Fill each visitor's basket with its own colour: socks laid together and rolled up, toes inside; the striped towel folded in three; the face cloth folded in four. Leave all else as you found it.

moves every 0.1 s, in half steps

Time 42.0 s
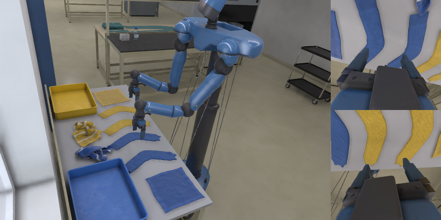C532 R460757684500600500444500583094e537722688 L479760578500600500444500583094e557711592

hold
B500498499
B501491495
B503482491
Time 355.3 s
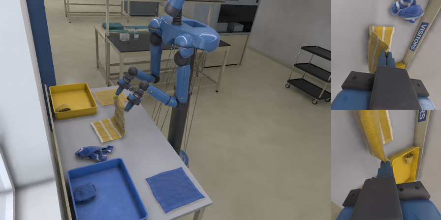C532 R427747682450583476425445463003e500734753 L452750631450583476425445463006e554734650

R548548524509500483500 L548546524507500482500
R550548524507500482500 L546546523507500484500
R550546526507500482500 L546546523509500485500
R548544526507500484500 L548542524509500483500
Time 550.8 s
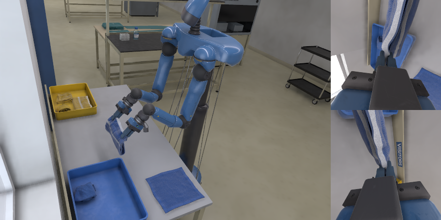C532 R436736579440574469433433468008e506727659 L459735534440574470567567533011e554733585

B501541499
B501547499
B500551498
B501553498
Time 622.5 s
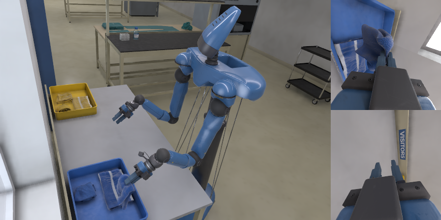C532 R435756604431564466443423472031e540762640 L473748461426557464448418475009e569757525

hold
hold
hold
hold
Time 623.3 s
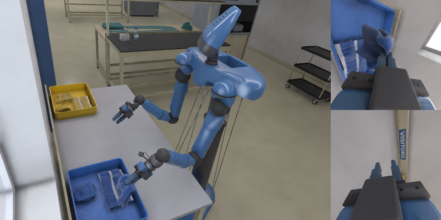C532 R435756604431564466442423472031e540762640 L473749461426557464448418475009e570757525

hold
hold
hold
hold
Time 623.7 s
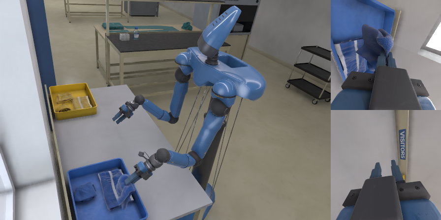C532 R435756604431564466442423472031e540762640 L473749461426557464448418475009e570757525

hold
hold
L498500498
L489504491
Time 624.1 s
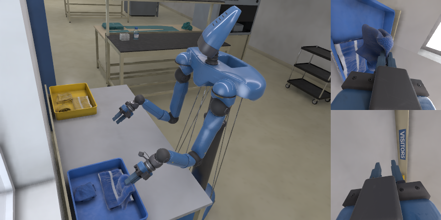C532 R435756604431564466442423472031e540762640 L473749461426557464448418475009e570756525

L475508480502500498500
L460516467502500496500
L447520458502500494500
L441522458504500494500
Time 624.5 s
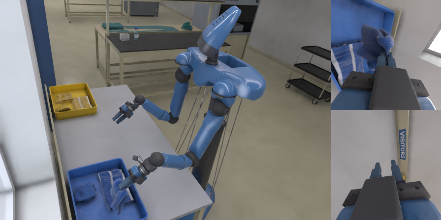C532 R435756604431564466443423472031e540762640 L464752455428560465446420474009e563753520

L441522460504500494500
L443520460502500494500
L441520460502498494500
L435518459504498494500
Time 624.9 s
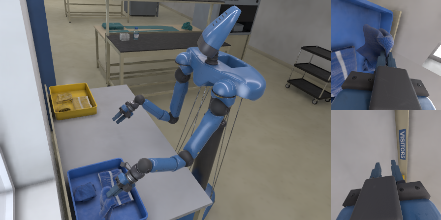C532 R435756604431564466443423472031e540762640 L453756446430563467443423473009e552745512

L429518461504500494500
L427516463502500494500
L426516467503500492500
L440520474503500492500
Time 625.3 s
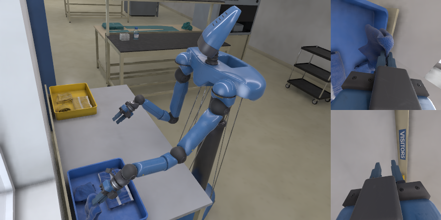C532 R435756604431564466443423472031e540762640 L437760438433567468439426471009e538730503

L455526483503500492500
L477534490502498494500
L492534497502498496500
L500524500502500498500
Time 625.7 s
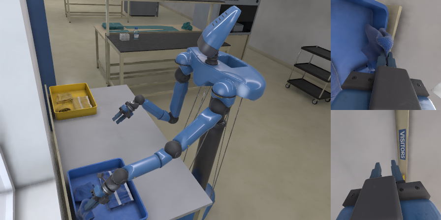C532 R435756604431564466442423472031e540762640 L429767434437571469436430469009e531718499

L500508500
hold
L502500500500500498500
hold
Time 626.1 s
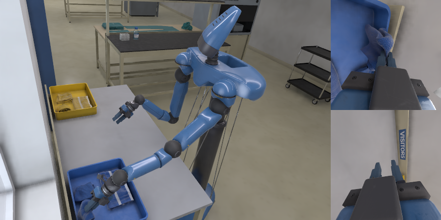C532 R435756604431564466442423472031e540762640 L429769434437571470436430469009e530717499

hold
hold
hold
hold
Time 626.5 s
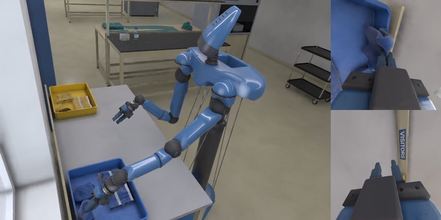C532 R435756604431564466442423472031e540762640 L429769434437572470435430469009e530717498

hold
hold
hold
hold
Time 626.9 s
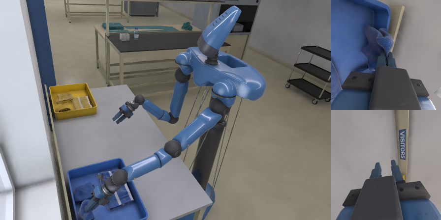C532 R435756604431564466442423472031e540762640 L429769434437572470435430469009e530717498

hold
hold
hold
hold
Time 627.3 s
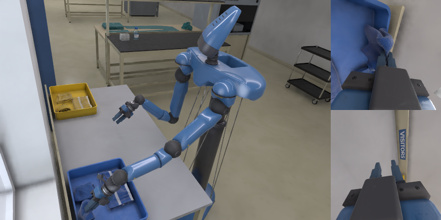C532 R435756604431564466442423472031e540762640 L429769434437572470435430469009e530717498

hold
hold
hold
hold
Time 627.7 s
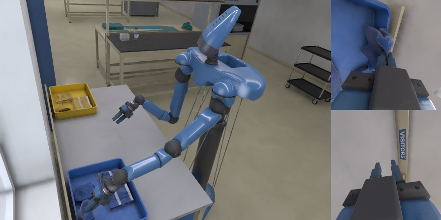C532 R435756604431564466442423472031e540762640 L429769434437572470435430469009e530717498

hold
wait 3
L508500505502500498500
L517502509502500496500
L527508514502500494500
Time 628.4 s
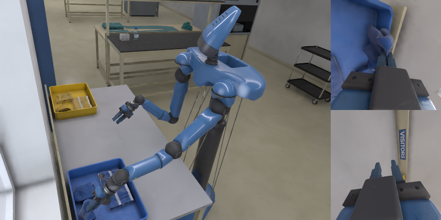C532 R435756604431564466442423472031e540762640 L431770436438573470434432468009e531720499

L535516517502500494500
L533524514502500494500
L529532512505500492500
L523536510505500492500
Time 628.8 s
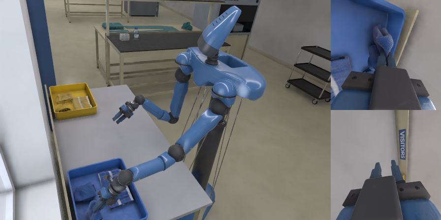C532 R435756604431564466443423472031e540762640 L437775438441576472431435467009e536727502

L519538509503500492500
L519540509503500490500
L517540509505500490500
L512532507505500492500
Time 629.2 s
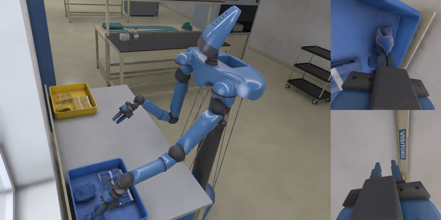C532 R435756604431564466442423472031e540762640 L441783440446580474428440466009e537729503

L508522503502500494500
L506512502502500496500
hold
hold
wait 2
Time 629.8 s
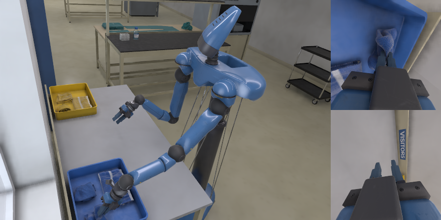C532 R435756604431564466442423472031e540762640 L442787441448582475426443465009e537728502

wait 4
L506506502500500498500
L512512505502500494500
L517522509505500492500
L519526509505500490500
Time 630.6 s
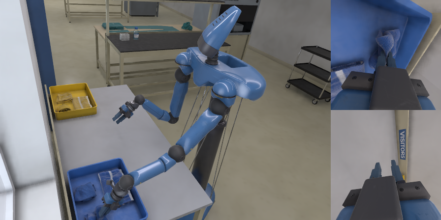C532 R435756604431564466443423472031e540762640 L445789442451584477424445464009e537729503

L523530512505500490500
L523526510505500490500
L521522510503500490500
L514514507502500494500
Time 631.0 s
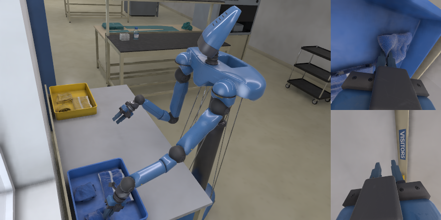C532 R435756604431564466443423472031e540762640 L449795444457588479421452462009e538730503

L508508505
hold
hold
L500500500
L500500500500500498510
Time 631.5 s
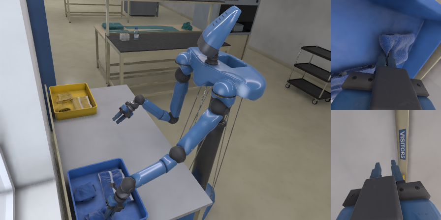C532 R435756604431564466443423472031e540762640 L450796445457588480421452462009e539731504

L502500500502500496500
L504500502505500492518
L506500502505500486500
L508498505507500484529
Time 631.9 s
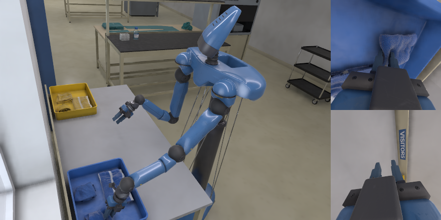C532 R435756604431564466443423472031e540762640 L451796445462591482418458461027e536727502

L514496507507500482500
L518492507507500482503
L516482507
L514476507
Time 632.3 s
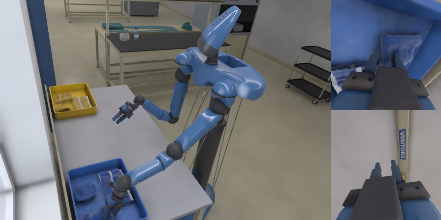C532 R435756604431564466442423472031e540762640 L454794446472595486414469459044e534724501

L514472507
L510468505500500500503
L508468503
L506468502
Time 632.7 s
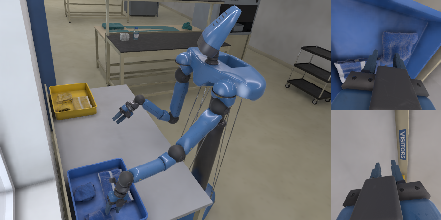C532 R435756604431564466443423472031e540762640 L456789447472595486414469459047e537729503

L506470504500500502500
L506470502500500504503
L506470502
L506470502498500502500
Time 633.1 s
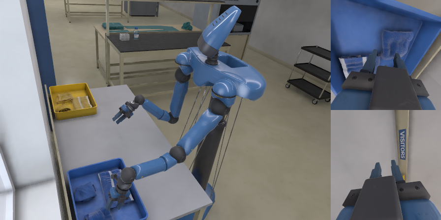C532 R435756604431564466442423472031e540762640 L457781448470594486415467459050e539731504

L504476502
L502484502500500502500
L500490500
L500496500
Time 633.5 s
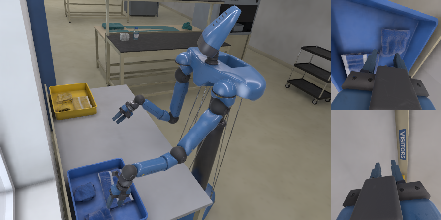C532 R435756604431564466442423472031e540762640 L458777448469594485415466459050e540732504

hold
hold
L500500500498506498500
L498500500494514498500
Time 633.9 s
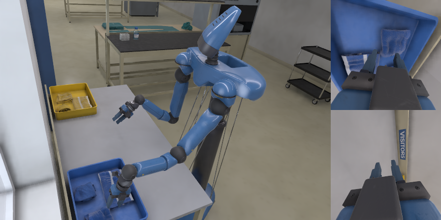C532 R435756604431564466443423472031e540762640 L458777448469594485414466463050e540732504

L496500500490524497500
L496500500490530497503
L496502500490532495500
L496502500488532495500
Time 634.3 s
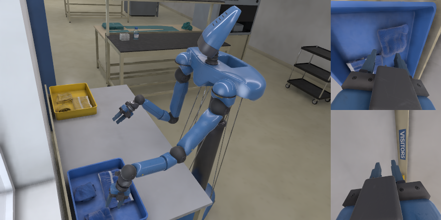C532 R435756604431564466443423472031e540762640 L457778448469594485407467486053e539732504

L494502500488532495500
L494502500488532495500
L494502500488532495500
L496502500490532495500
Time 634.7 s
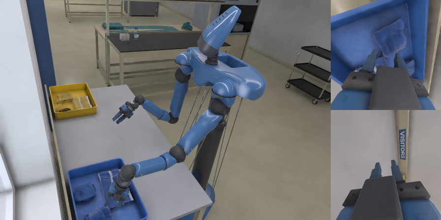C532 R435756604431564466442423472031e540762640 L455778448469594484405470512053e539731504

L496502498490530497503
L496504498488530497500
L496506500488532495500
L496504500488532495500
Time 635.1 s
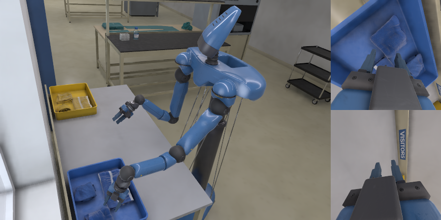C532 R435756604431564466443423472031e540762640 L455779448468593484409474533056e538730504

L494504500488532495500
L496506500490532495500
L496504500490532495500
L496504498488530495500
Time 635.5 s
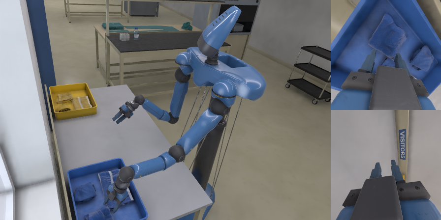C532 R435756604431564466442423472031e540762640 L453781448467593485421482559056e537729504

L494506498488530495500
L494506500488532495500
L494506500488532495500
L496508500488532493503
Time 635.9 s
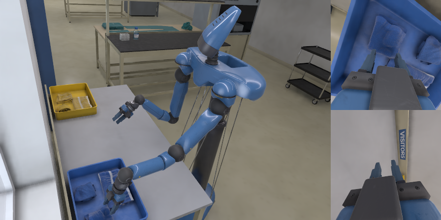C532 R435756604431564466442423472031e540762640 L452782447467593484437491577056e536728503

L496508498488532493500
L496508498490530495500
L496506498492524497500
L498504500494518498500
